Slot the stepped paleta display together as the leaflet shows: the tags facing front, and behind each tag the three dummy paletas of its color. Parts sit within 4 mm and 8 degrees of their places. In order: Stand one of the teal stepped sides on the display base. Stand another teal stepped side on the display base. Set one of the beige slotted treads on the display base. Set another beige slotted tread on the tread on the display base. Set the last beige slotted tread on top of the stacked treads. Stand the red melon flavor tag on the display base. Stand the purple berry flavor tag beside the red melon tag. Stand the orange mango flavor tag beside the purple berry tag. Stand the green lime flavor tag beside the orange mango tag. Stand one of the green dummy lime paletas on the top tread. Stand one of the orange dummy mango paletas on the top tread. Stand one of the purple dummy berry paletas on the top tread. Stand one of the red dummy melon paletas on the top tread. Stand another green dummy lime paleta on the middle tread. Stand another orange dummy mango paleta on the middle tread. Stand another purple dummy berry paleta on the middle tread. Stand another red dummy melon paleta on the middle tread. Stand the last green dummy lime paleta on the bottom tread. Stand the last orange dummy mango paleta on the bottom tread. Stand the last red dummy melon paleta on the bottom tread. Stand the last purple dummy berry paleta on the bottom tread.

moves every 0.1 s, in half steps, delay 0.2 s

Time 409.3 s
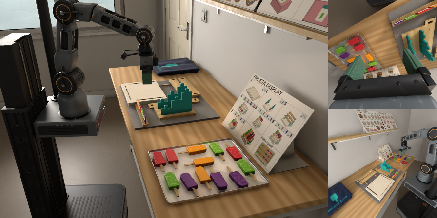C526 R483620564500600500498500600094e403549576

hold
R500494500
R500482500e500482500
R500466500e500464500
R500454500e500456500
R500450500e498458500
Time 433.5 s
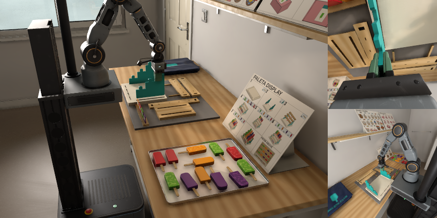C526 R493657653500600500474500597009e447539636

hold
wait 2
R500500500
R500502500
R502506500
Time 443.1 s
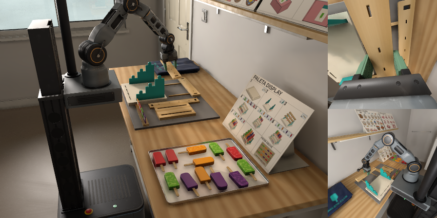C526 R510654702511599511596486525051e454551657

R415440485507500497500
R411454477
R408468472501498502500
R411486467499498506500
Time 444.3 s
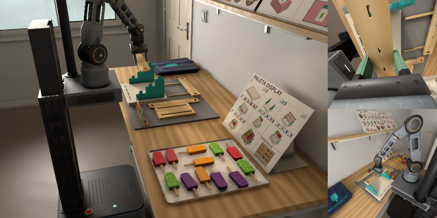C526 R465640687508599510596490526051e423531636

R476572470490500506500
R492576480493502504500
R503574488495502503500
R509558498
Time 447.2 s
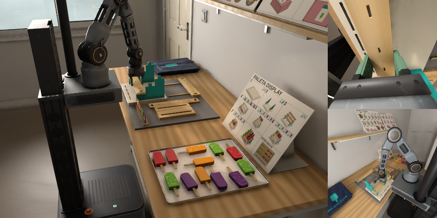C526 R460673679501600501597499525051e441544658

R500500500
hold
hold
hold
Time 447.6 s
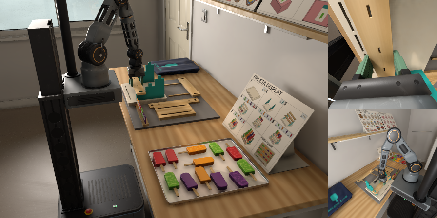C526 R460674679501600500597499525051e442544658

hold
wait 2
R500500500500500500510
R500500500500500500508
hold
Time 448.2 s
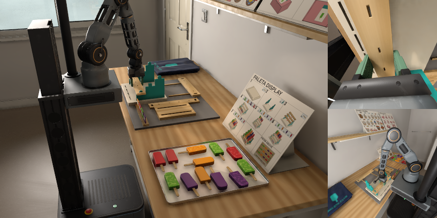C526 R460674679501600500597499525051e442544658

hold
hold
hold
R500492500
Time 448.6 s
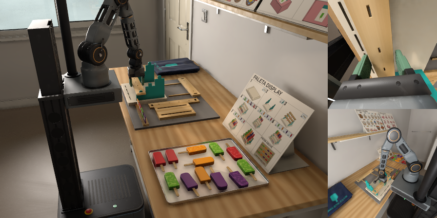C526 R460674679501600500597499525059e442544658

R500474500
R504464501
R516468504
R535478510
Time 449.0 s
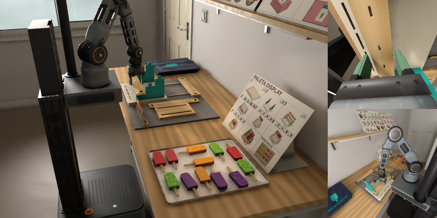C526 R460670679501600500597499525059e440542656

R554490515
R572500519
R587506524
R595508526500500500503
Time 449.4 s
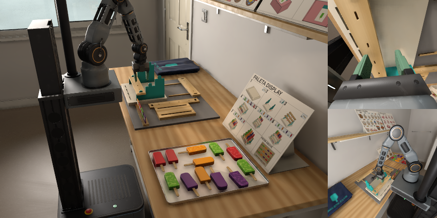C526 R469666681500600500597499525059e441541653

R597508525
R599508525
R597508526
R597508526502498500500
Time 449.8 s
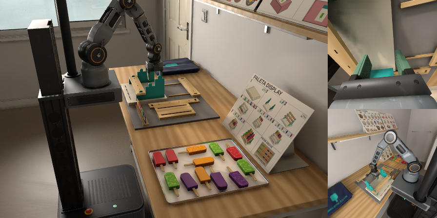C526 R490668687500600500597500525062e451548656

R597508525
R597510525
R598510527
R597510526
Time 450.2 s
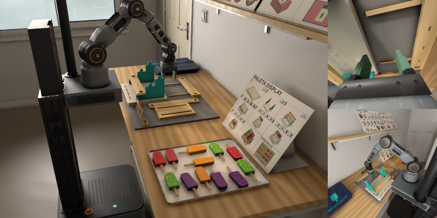C526 R511669692499600501597501526062e462558658

R593516526
R583524521
R564532517
R542536512
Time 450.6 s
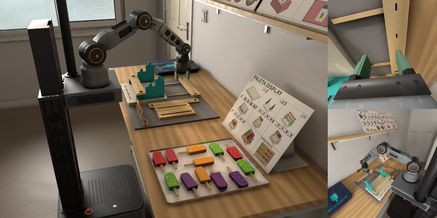C526 R532672698499600501597501526062e472574660

R523536507
R510528502
R504514501
hold
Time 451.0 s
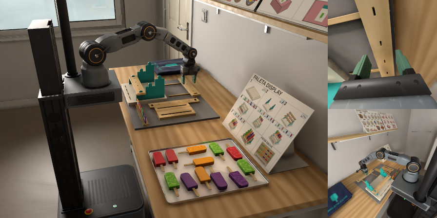C526 R541680700499600501597501526062e477589662

hold
R498514500
R498524500
R500526500498502500500
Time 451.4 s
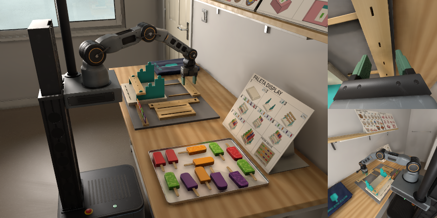C526 R541681700500600501597500526062e477591662

R500520500
R500512500
hold
hold
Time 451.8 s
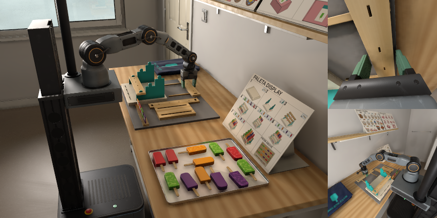C526 R541686700500600500597500525062e478594662

R500500500500500500460
R500500500500500500460
R498500500500500500460
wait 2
R502500500500500500460
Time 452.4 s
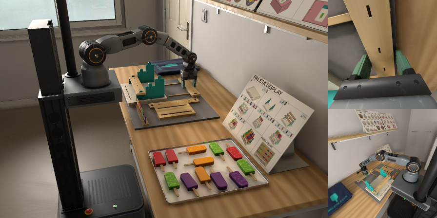C526 R541686700500600500597500525058e478595662

R502500500500500500490
R500500498500500500490
R500500498500500500490
R500500500
hold
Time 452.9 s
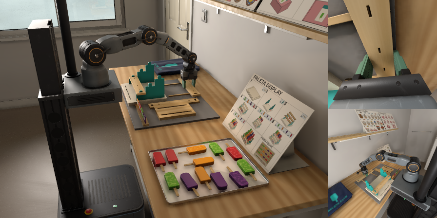C526 R541686700500600500597500525051e478595662

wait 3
R500476500
R500450500
R500424500
R500410500
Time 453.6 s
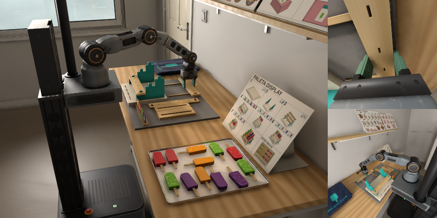C526 R541685700500600500597500525051e478593662

R502398500500500500500
R502394500
R498402500
R494410499
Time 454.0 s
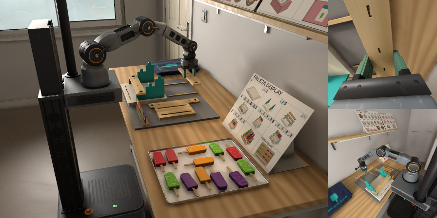C526 R541665700501600500597499525051e475581660

R482428496
R467448490
R446468485
R428482481
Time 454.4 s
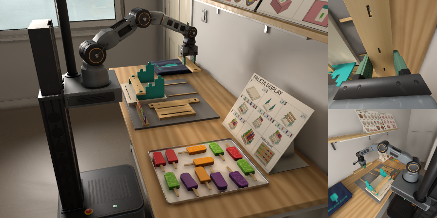C526 R539646699501600500597499525051e470569658

R413492478
R401496475
R398498472
R398500472
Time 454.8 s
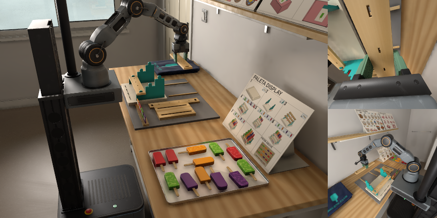C526 R524642696501600500597499525051e460555654

R398500472
R397498474
R398498472
R398500472
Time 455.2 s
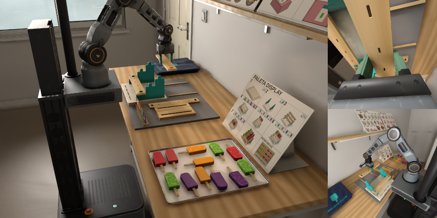C526 R501642689501600500597499525051e446542649

R407502476
R419506479
R440516484
R461528489
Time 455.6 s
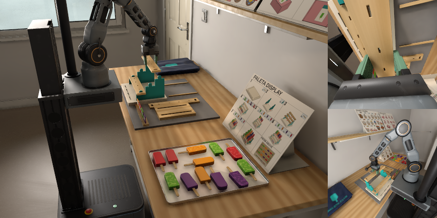C526 R479642684501600500597499525051e433535643

R486544497
R504554501
R514550503
R514536503
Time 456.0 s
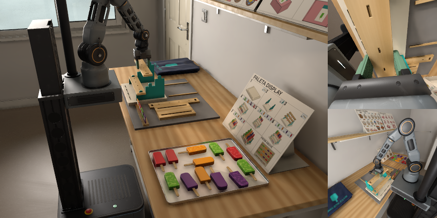C526 R470649681500600500597500525051e432534643

R508518502
R502504500
hold
hold
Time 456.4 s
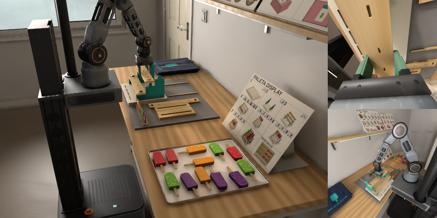C526 R472657682500600500597500525051e438538648

hold
R502502500
R502504500
R504504501
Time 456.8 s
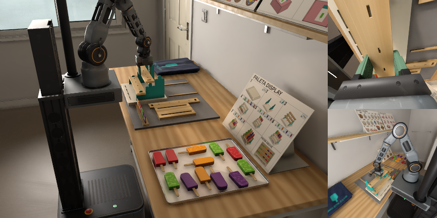C526 R472657682500600500597500525051e438538648

R504504501
R502504500
R500504498
R499506498
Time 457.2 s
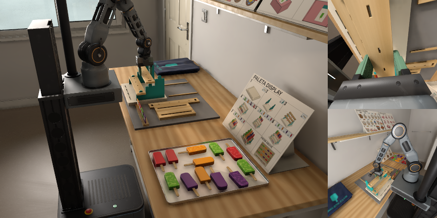C526 R473658682500600500597500525051e439539649

R498506500
R500506500
R500508500
R500508500
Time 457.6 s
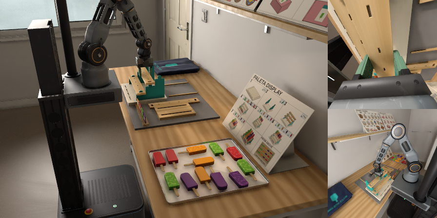C526 R473660682500600500597500525051e439539650

R500508500
R500508500
R500508500
R500508500
